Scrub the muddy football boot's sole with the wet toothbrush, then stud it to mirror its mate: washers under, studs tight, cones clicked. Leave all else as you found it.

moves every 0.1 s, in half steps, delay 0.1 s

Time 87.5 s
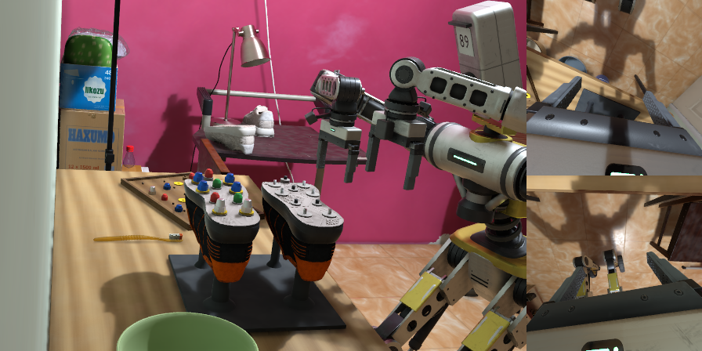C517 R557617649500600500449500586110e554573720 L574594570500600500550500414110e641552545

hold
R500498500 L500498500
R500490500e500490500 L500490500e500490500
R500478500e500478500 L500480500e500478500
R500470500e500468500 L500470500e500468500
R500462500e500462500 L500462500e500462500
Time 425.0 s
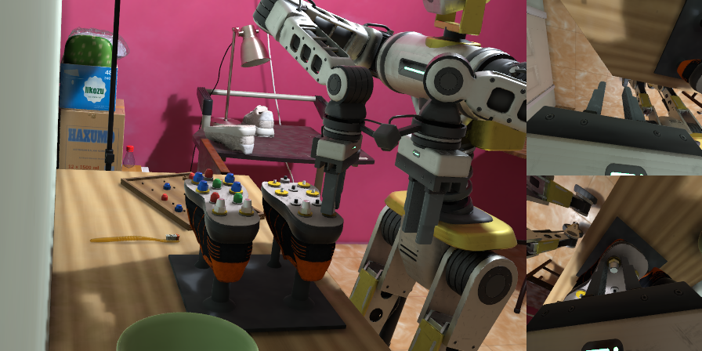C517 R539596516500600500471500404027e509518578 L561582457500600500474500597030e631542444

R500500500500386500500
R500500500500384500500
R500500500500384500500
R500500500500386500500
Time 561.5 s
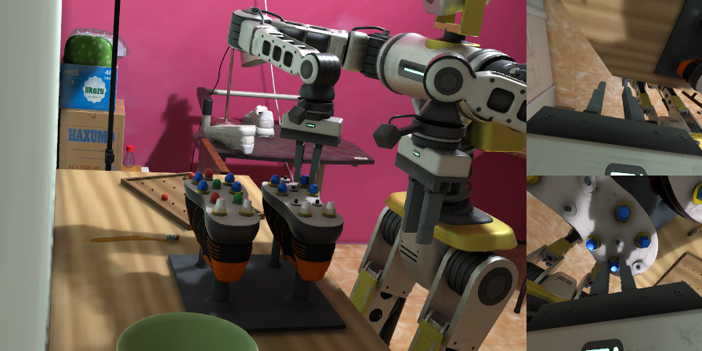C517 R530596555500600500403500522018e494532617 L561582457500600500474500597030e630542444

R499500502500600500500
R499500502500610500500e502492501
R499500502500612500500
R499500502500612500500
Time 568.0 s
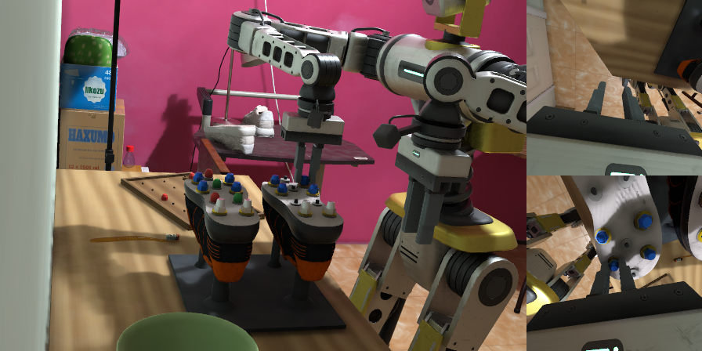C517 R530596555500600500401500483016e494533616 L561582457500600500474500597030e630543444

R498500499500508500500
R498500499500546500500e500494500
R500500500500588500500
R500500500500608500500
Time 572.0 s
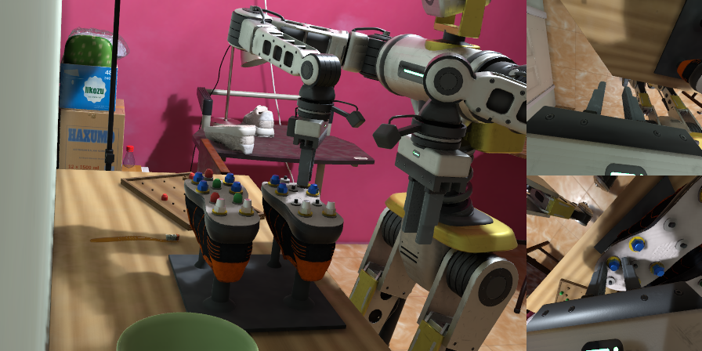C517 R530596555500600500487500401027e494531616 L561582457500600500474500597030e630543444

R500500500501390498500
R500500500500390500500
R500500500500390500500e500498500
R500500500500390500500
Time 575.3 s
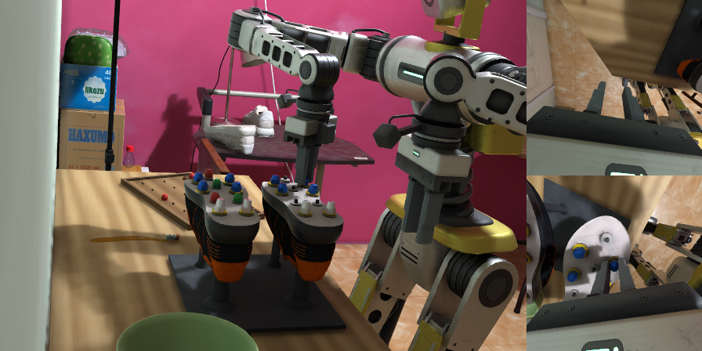C517 R530596555501600500569499572016e494532617 L561582457500600500474500597030e630544444

R501500498500616500500e501492498
R501500498500616500500
R501502498500614500500
R501502498500614500500
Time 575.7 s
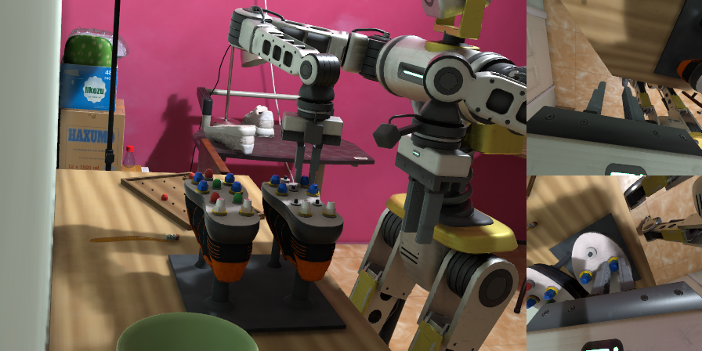C517 R530596555500600500600500493016e494531617 L561582457500600500474500597030e630544444

R501502498500616500500
R499502497500616500500
R499502497500616500500
R499502497500616500500e499496497
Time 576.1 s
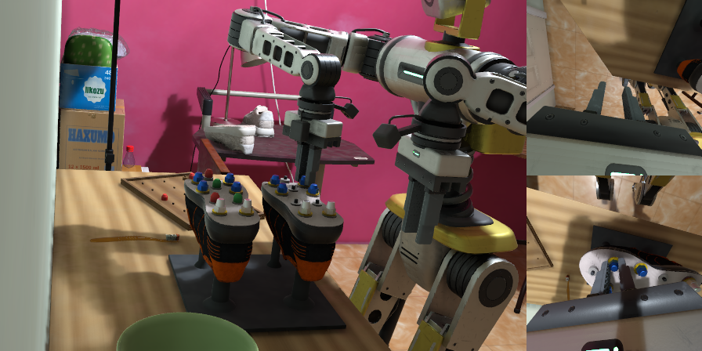C517 R530596555500600500568500426016e494532617 L561582457500600500474500597030e630544444

R499502497500618500500
R501502498500612500500
R501502498500570500500
R498500499500526500500
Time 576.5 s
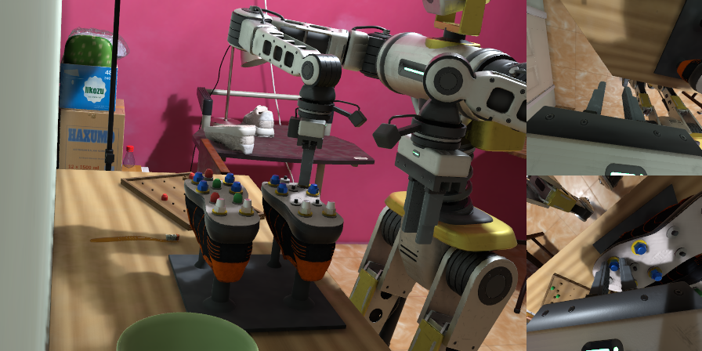C517 R530596555499600500479500402018e494532616 L561582457500600500474500597030e630542444

hold
hold
R501500498500500500510
hold
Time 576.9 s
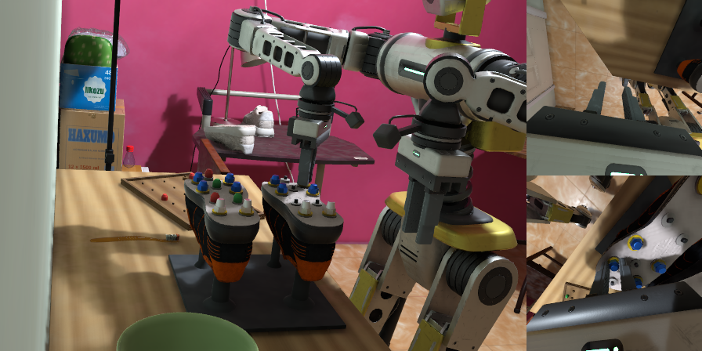C517 R530596555500600500469500405018e494532616 L561582457500600500474500597030e630542444

hold
hold
R499486502
R499460502
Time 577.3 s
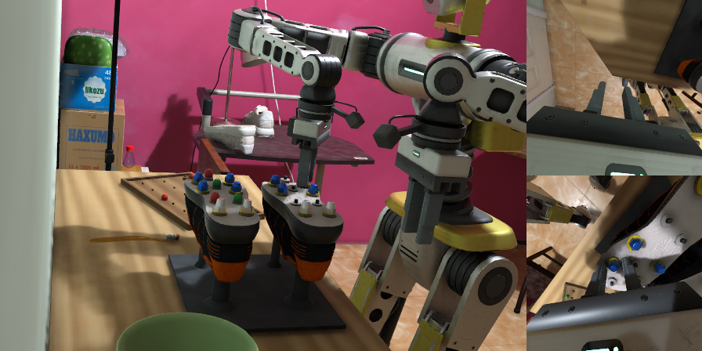C517 R530596554499600500468500405028e494532616 L561582457500600500474500597030e630542444

R491454520500488500500
R474470554500464500500
R462498582500450500500
R456526592500444500500e521516618
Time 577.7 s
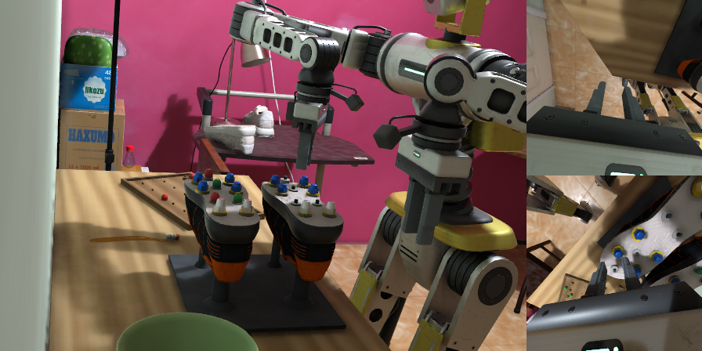C517 R528589560499600500481500402028e495528624 L561582457500600500474500597030e630542444

R455542594501444498500
R457544595501444498500
R456544596502442501500
R456544596501442503500
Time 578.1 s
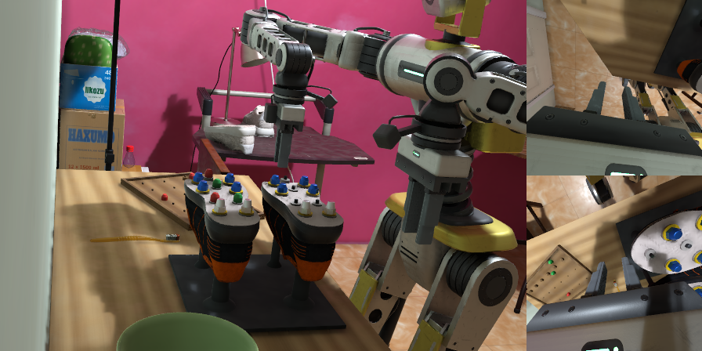C517 R518596580501600499522499403028e502534651 L561582457500600500474500597030e630543444

R457542595500442500500
R455542594502444501500
R455544594502444501500
R454544596500442500500
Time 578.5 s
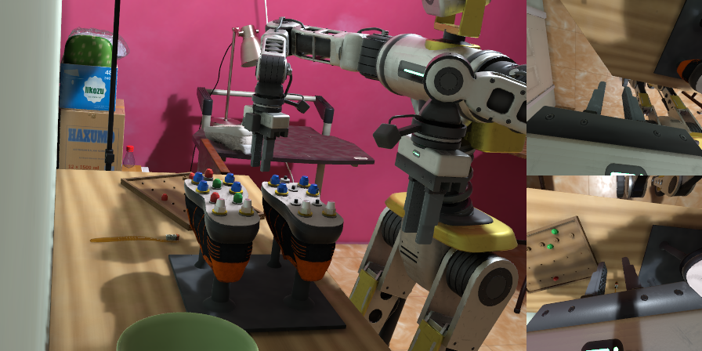C517 R508606601500600500561500421028e517538672 L561582457500600500474500597030e630543444

R454544596500442500500
R455544594502442501500
R455542594502442501500
R456542596500442500500
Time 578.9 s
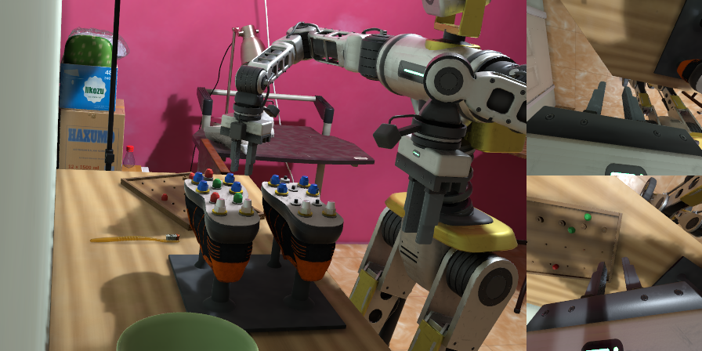C517 R498615622501600500589500454028e531540683 L561582457500600500474500597030e630543444

R458544591499446502500
R461544579499450502500
R472544560500460500500
R484548532502472501500
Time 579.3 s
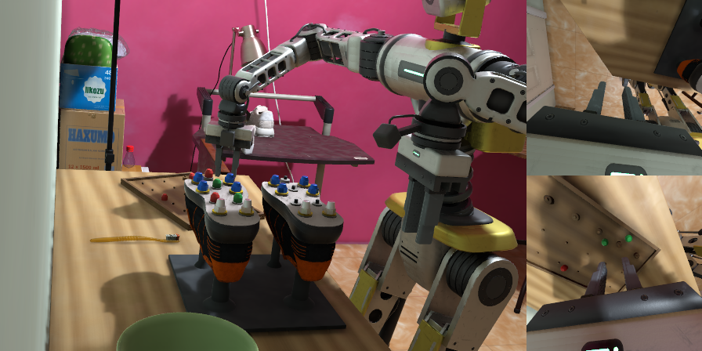C517 R489625642500600500600500492028e537540686 L561582457500600500474500597030e630543444

R493544512502484501500
R498532504
R500518500500498500500
R500508500
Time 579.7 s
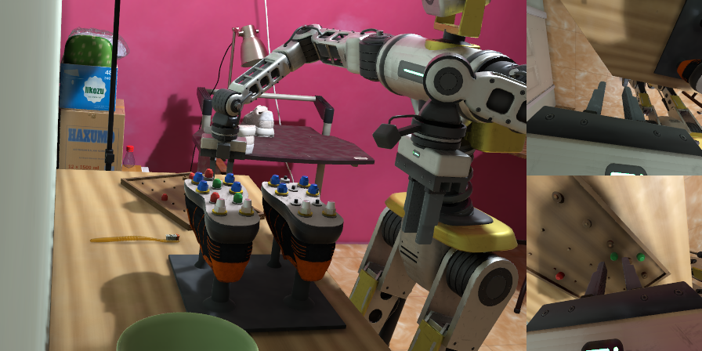C517 R486634647500600500600500506028e534541684 L561582457500600500474500597030e630543444

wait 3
R500500500
hold
hold
R500516500499494502500
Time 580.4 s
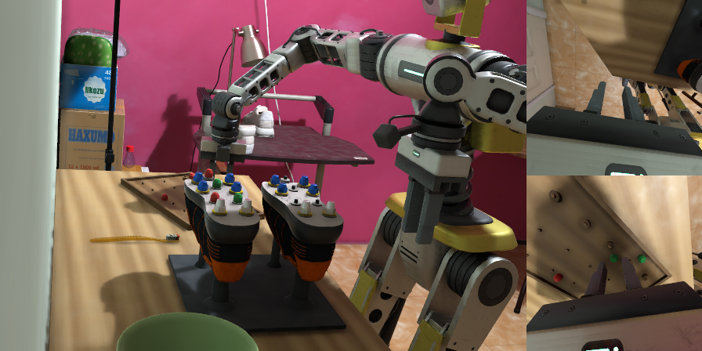C517 R486635647500600501600499507028e534541684 L561582457500600500474500597030e630543444

R500534500499488502500
R500536500
R500528500
R502516501
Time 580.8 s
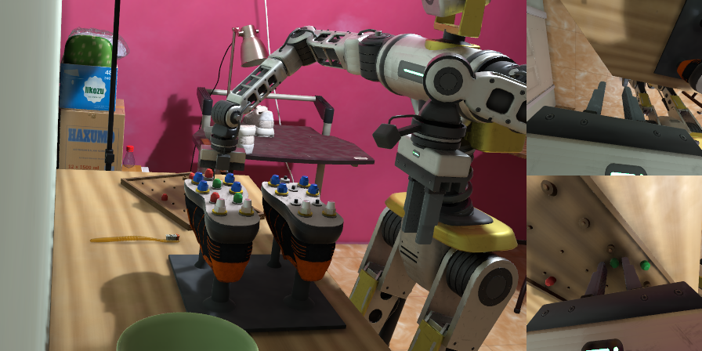C517 R486642647500600500599500512028e531542683 L561582457500600500474500597030e630543444

hold
hold
hold
R498498499500498500472
hold
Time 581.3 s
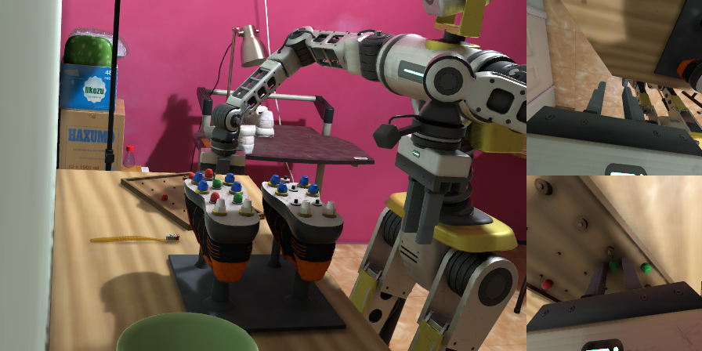C517 R486643647500600500599500512028e530543682 L561582457500600500474500597030e630543444

R500500500
hold
R500486500
R501460498
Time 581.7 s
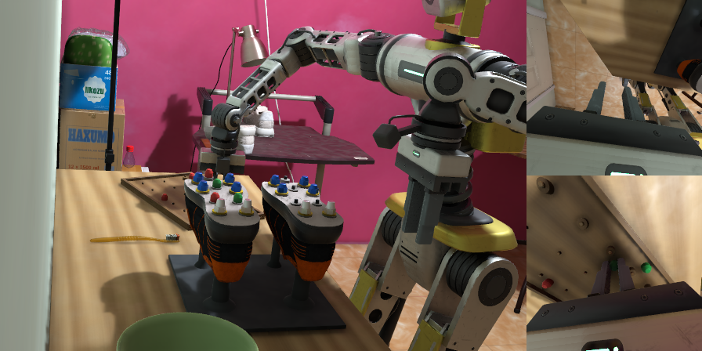C517 R486642647500600500599500513014e530543682 L561582457500600500474500597030e630543444

R505434483498492499500
R515418456498474499500
R520420433500464500500
R527432413500460500500
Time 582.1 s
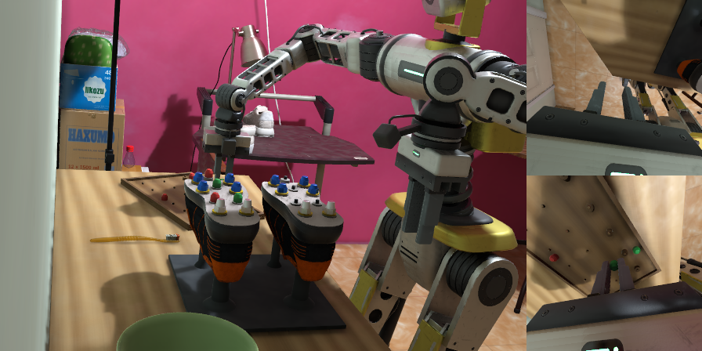C517 R488627640499600499597501525014e535540685 L561582457500600500474500597030e630543444

R531440404501458498500
R530440402501458498500
R530440402500460500500
R531442402500460500500e441496461
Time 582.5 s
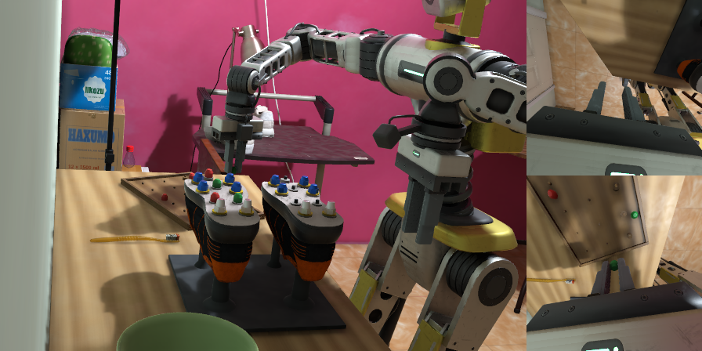C517 R495613619500600500584500554014e530540682 L561582457500600500474500597030e630543444

R531442402501460498500e434490452
R530442402498460499500e430486439
R531442402498460499500
R531442404500460500500
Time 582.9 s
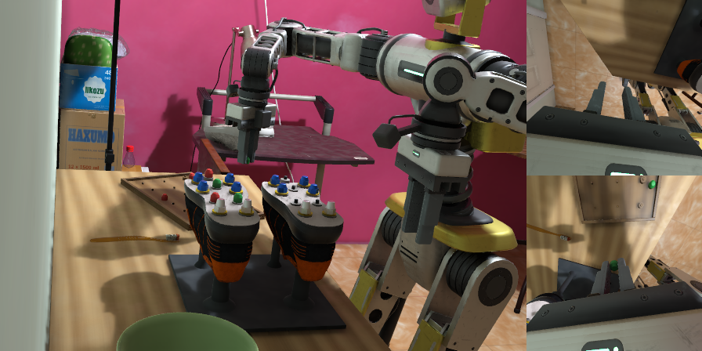C517 R502601598500600500564500577014e516538671 L561582457500600500474500597030e630543444

R531444402501460498500
R530448400499458497500
R532454396498458499500e451468392
R534464392500460500500
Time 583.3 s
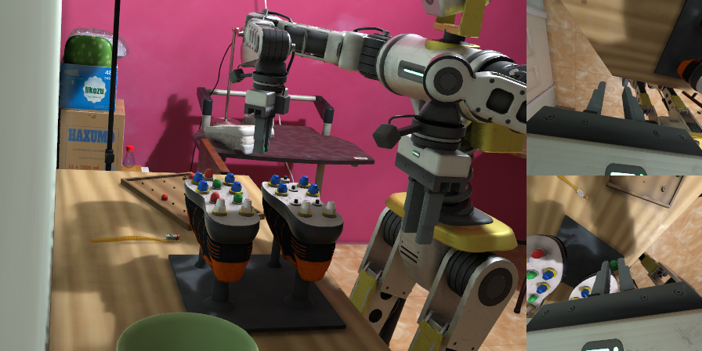C517 R509588576501600500537500593014e502534651 L561582457500600500474500597030e630543444

R534474391500460500500
R535484389498460499500
R535492389498460499500
R535500389498460499500
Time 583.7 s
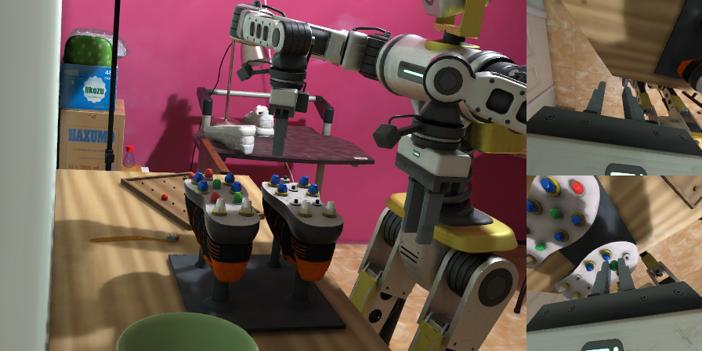C517 R517583552501600501507499600014e495529624 L561582457500600500474500597030e630543444

R534506392497462501500
R531512402497464501500
R523526427498472499500
R511542459498482499500
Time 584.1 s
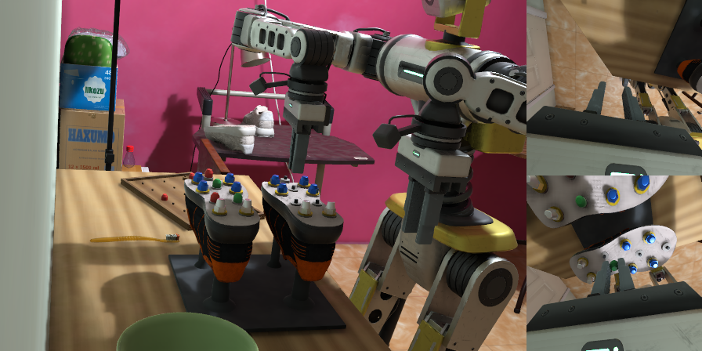C517 R524585530501600501478499598014e497530599 L561582457500600500474500597030e630543444

R502546486497490501500
R497536497
R498522499
hold
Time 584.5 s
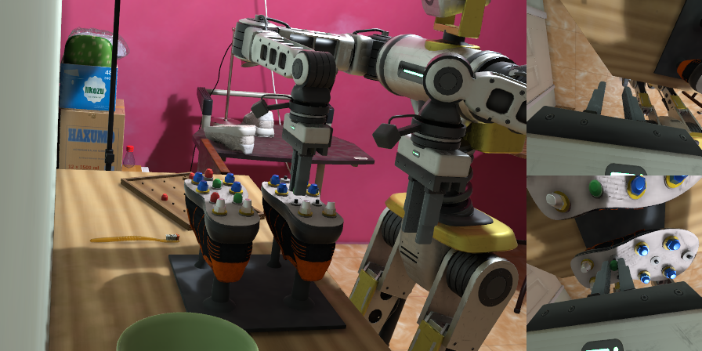C517 R525593526500600500472500596014e498535594 L561582457500600500474500597030e630543444

hold
hold
R502502501
R502506501
R502508501502500501500
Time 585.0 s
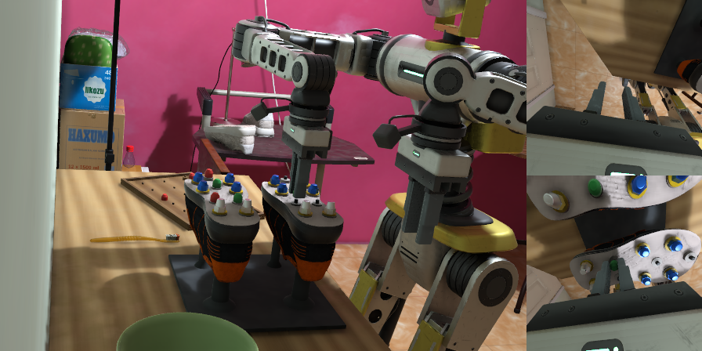C517 R525594526500600500472500596014e498535594 L561582457500600500474500597030e630543444

R500508500
R500510500
R500512500
R502512501
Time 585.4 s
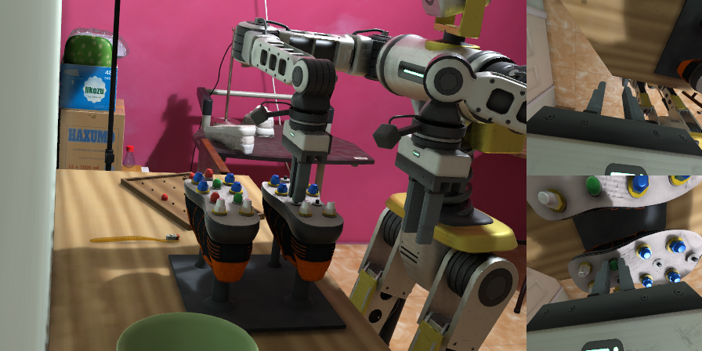C517 R525596526500600500472500596014e498536593 L561582457500600500474500597030e630543444

R502510501
R502512501
R502516501
R502520501
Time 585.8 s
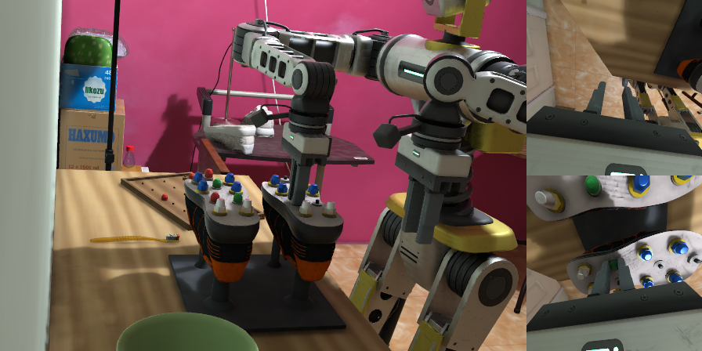C517 R525597526499600500472500596014e498537593 L561582457500600500474500597030e630543444

R500500500
hold
hold
hold
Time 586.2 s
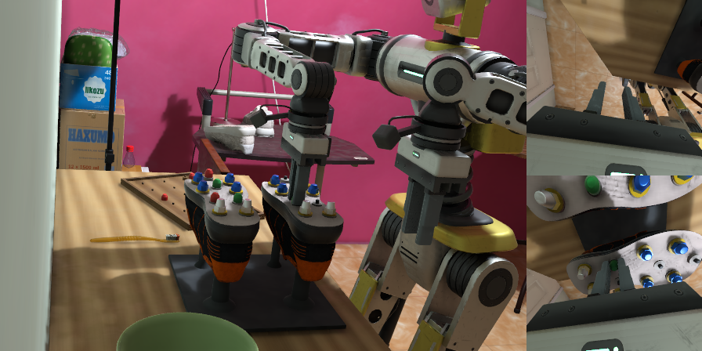C517 R525597526500600501472499596014e498537593 L561582457500600500474500597030e630543444

hold
hold
R502498501
R502496501
hold
hold
R500500500
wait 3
R500500500500500500514
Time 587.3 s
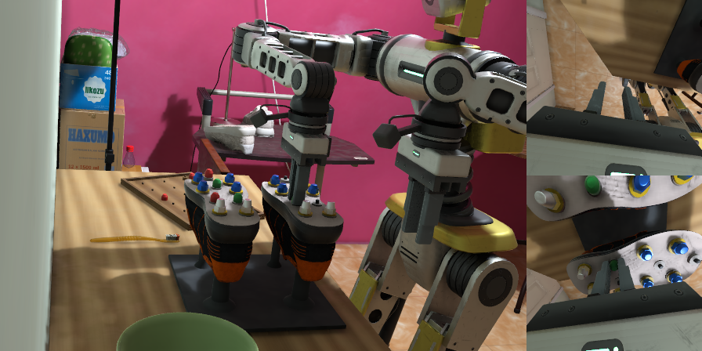C517 R525597526500600500472500596014e498537593 L561582457500600500474500597030e630543444

hold
hold
hold
R502488501
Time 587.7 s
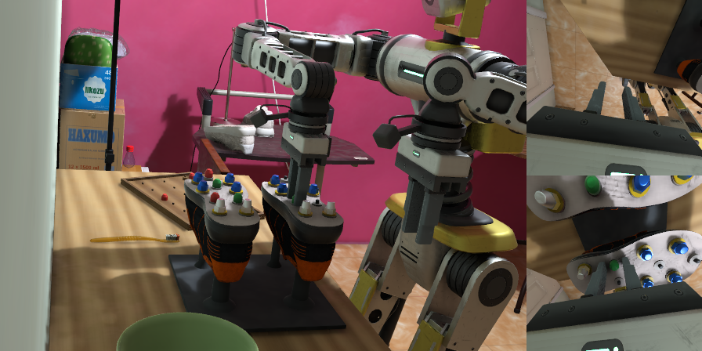C517 R525597526500600500472500596028e498537593 L561582457500600500474500597030e630543444

R501462503500502500500
R491442516500510500500
R471440546500528500500
R452456575500544500500
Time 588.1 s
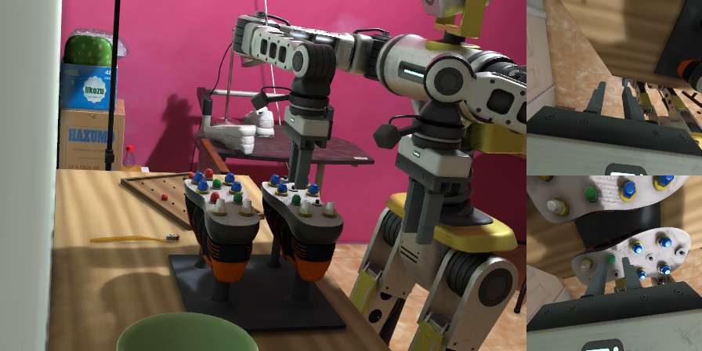C517 R523588529500600500478500598028e498533595 L561582457500600500474500597030e630543444

R442480593500552500500
R440502598501552498500
R437516599500550500500
R438528597500552500500
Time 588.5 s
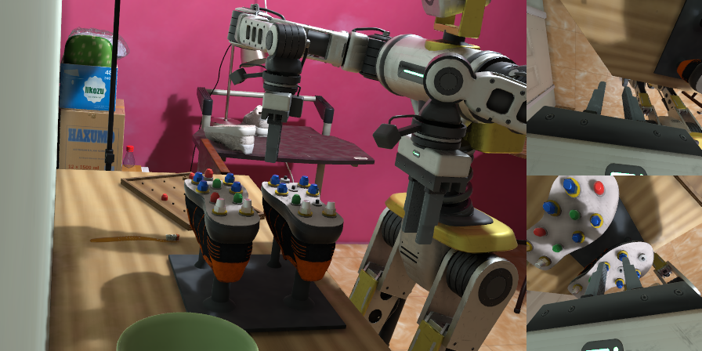C517 R511585549500600500517500599028e494531617 L561582457500600500474500597030e630543444

R441538596500552500500
R442544595502550501500
R442544595502550501500e529514593
R442544595500552500500
